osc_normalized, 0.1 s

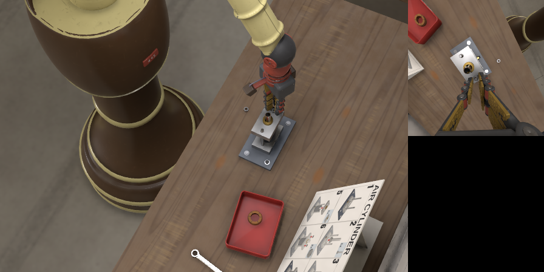R 589 92 138, 0 0 -100, -96 30 0, 14. Camera 1104 -602 1767, -34 28 -90, 75 66 -8

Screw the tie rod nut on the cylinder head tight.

[0.002, -0.004, 0.000, -0.002, 0.005, -0.250, 0.58]
